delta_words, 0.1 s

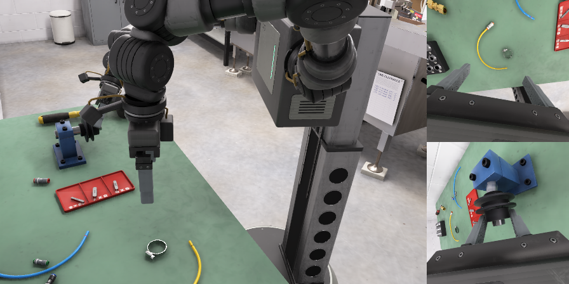R -331 570 1000, -22 69 -69, -37 59 71, 48. L -99 406 541, 0 100 0, -10 0 99, 110. Camera 653, 2 52 85, 100 -4 0

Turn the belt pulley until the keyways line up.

R left 1 away 1 tipnear 7 tipright 3 close 10 L right 0 tipaway 0
